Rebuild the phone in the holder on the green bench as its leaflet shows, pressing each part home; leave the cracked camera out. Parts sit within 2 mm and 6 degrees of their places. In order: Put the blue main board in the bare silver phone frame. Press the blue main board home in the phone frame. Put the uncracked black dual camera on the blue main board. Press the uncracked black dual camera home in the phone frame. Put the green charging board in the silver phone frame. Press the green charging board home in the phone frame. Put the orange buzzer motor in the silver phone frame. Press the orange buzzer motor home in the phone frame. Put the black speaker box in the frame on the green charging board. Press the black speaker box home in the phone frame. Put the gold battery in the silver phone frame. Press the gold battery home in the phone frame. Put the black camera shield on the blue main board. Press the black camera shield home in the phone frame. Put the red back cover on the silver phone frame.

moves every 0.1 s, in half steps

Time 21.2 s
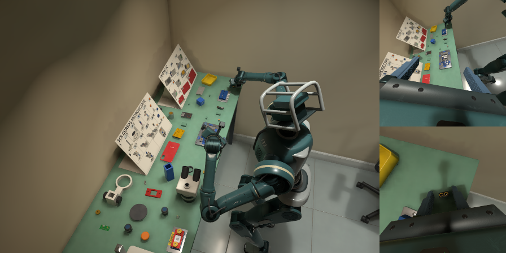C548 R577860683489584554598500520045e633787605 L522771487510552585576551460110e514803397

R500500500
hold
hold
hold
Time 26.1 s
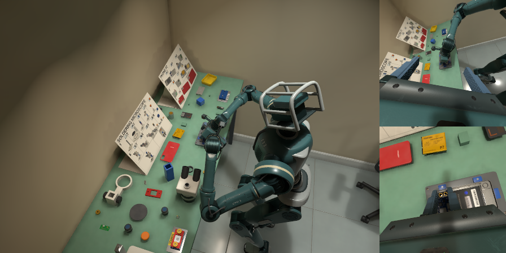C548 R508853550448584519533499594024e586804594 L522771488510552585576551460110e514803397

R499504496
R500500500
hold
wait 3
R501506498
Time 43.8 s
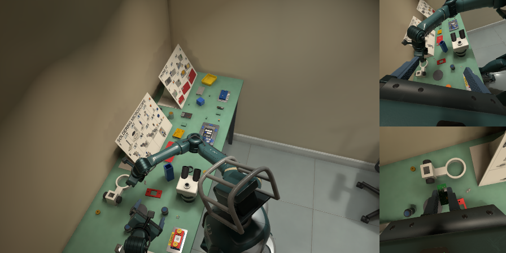C548 R413822448454587517534500594022e499786482 L453771383510552585576551460110e445803293

R499500502 B491478500
B490475500
B489472500
B487470500
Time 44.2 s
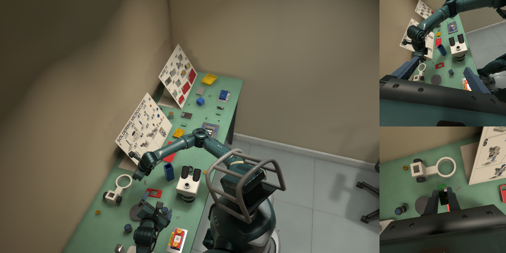C548 R420822457454587516534500594022e506786491 L460771391510552585576551460110e452803302

B486467500
B486465500
B486464500
B485464500
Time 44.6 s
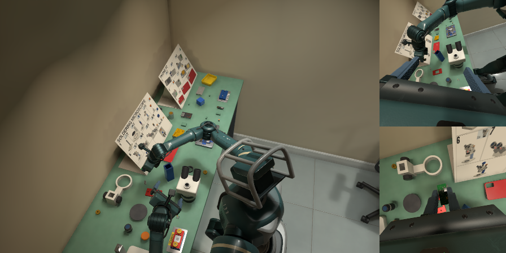C548 R432822471454587516534500594022e517786503 L471771405510552585576551460110e463803315

B485464500
B485464501
B486464501
B486466500
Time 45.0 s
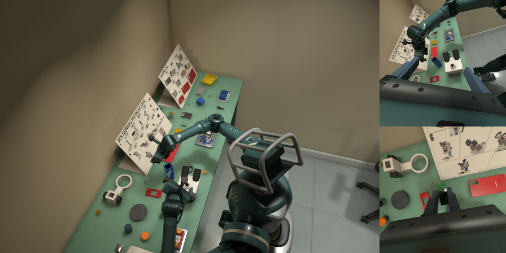C548 R443822484454587516534500594022e528786516 L483771418510552585576551460110e475803328

B487469500
B488472500
B490474500
B491477500
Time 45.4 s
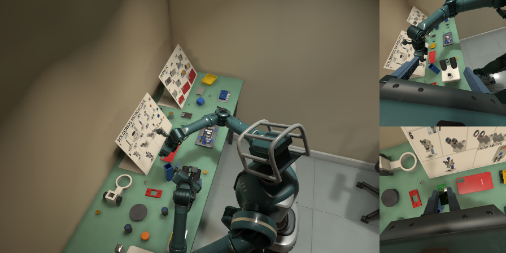C548 R452822495454587516534500594022e537786527 L492771429510552585576551460110e484803338

B493481500
B494486500
B496490500
B498494500
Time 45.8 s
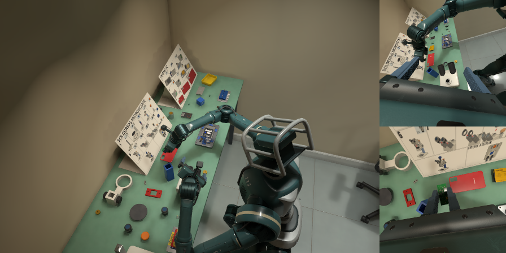C548 R456822500454587516534500594022e542786533 L496771434510552585576551460110e488803344

hold
hold
hold
hold
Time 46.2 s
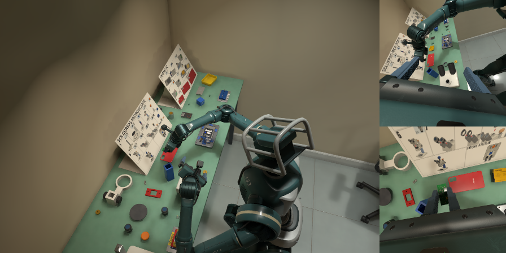C548 R457822501454587516534500594022e542786533 L497771435510552585576551460110e489803344

hold
R512504514
R527510529
R541518546499500502500
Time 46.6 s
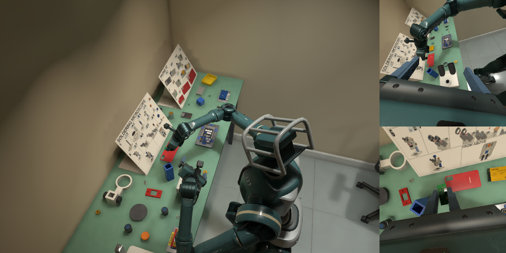C548 R461823505454587516534500594022e545787536 L497771435510552585576551460110e489803344

R552522557501500502500
R560524566
R562524571
R564528571499500502500
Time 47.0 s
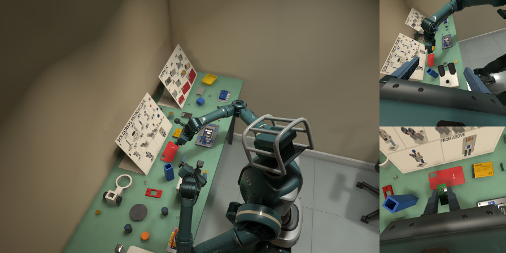C548 R475829520453587517534500594022e562790546 L497771435510552585576551460110e489803344

R566528572
R566526572
R564526571502500501500
R565528569
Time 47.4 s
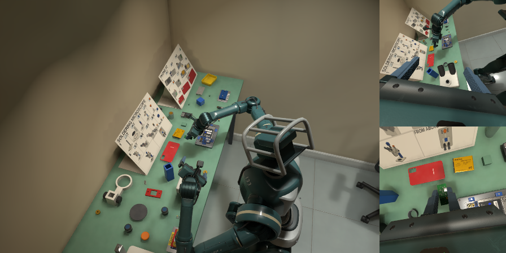C548 R490835535452586517534500594022e582790553 L497771435510552585576551460110e489803344

R564528571501500502500
R564528571
R565528569
R563530569
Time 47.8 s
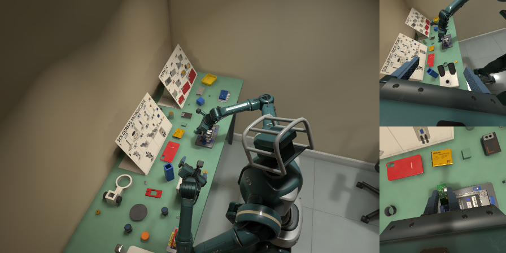C548 R503840549451585517533500594022e602787554 L497771435510552585576551460110e489803344

R562532571499502502500
R562534571
R563534569501500502500
R559534561
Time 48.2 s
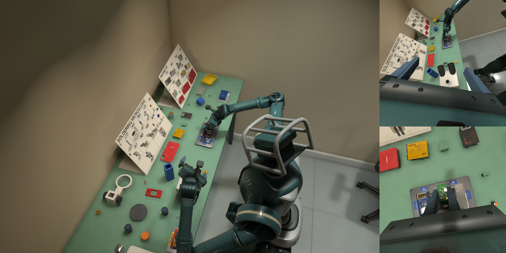C548 R519848566450584518534500594022e616781551 L497771435510552585576551460110e489803344

R549530554
R536526540
R526520526
R512510514
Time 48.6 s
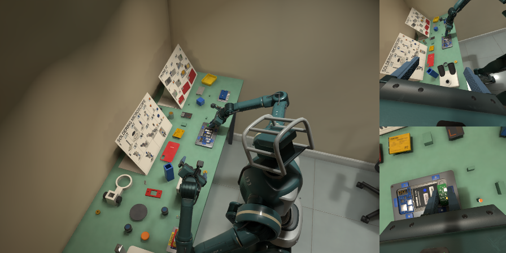C548 R526853574449584518534500594022e620779550 L497771435510552585576551460110e489803344

hold
hold
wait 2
R500500500499500502500
hold
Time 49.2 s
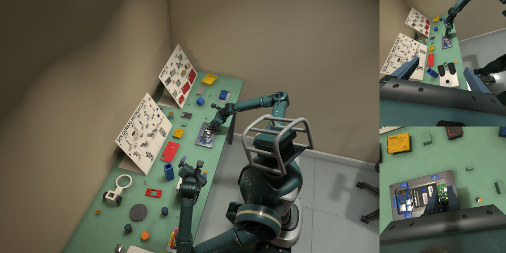C548 R526853574449584518534500594022e621779550 L497771435510552585576551460110e489803344

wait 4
R501500498
hold
hold
hold
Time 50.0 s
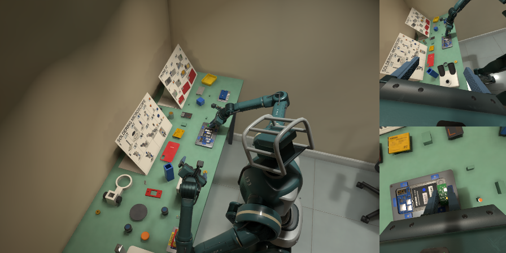C548 R526853574449584518534500594022e621779550 L497771435510552585576551460110e489803344

R502508499
R505514497500502500500
R502510499
hold
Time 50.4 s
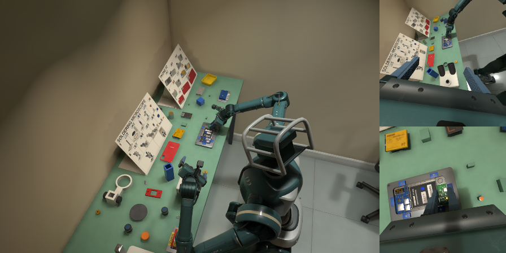C548 R527855574449584519535500594022e621779550 L497771435510552585576551460110e489803344

hold
R500500500500500500514
R500500500500500500505
hold
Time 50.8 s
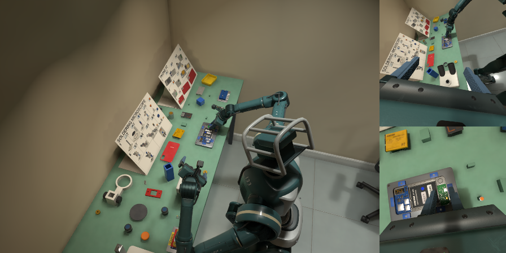C548 R527855574449584519535500594027e621779550 L497771435510552585576551460110e489803344

hold
hold
R500498500
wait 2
R500498500500500500473
